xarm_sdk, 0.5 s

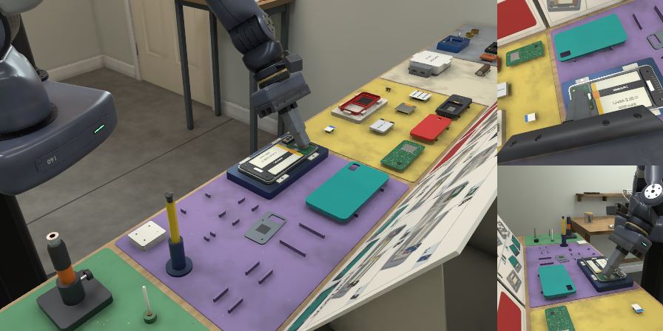R 531 239 37, 54 -18 -82, -32 -95 0, 0. Base. Camera 713 -456 449, -33 77 -55, 92 38 -1
arm.set_servo_cartesian([531.4, 239.0, 37.3, 179.9, -34.6, -18.6])
arm.set_gripper_position(0)
base.move(0.0, 0.0, 0.0)

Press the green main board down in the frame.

arm.set_servo_cartesian([523.8, 216.3, 44.9, 179.9, -34.5, -18.5])
arm.set_gripper_position(1)
base.move(0.0, -0.2, 0.0)
